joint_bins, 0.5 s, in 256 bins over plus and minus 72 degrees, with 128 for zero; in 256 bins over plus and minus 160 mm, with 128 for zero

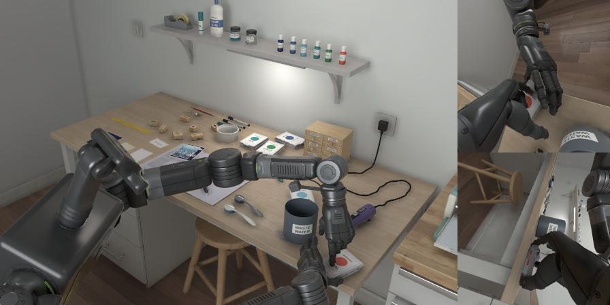R joints 103 -12 -49 32 104 -58 -135, 747 216 15, 60 63 -48, -70 71 7, 88, tips 17 4 125, 23 91 128, 4 123 121, -15 127 112, -35 115 95. L joints 126 28 -83 43 102 -88 -53, 740 266 48, -7 28 -96, -37 89 29, 58, tips 15 3 125, 15 -95 126, 6 -44 74, -10 -40 66, -22 -39 59. Torso joints 25. Camera 708 -731 864, -21 85 -48, 97 23 0

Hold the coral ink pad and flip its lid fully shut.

128 129 128 130 128 128 130 243 126 119 128 128 136 127 128 128 128 128 128 128 128 127 129 131 137 129 147 119 142 142 170 128 130 128 128 124 128 128 128 128 128 128 128 128 128 128 128
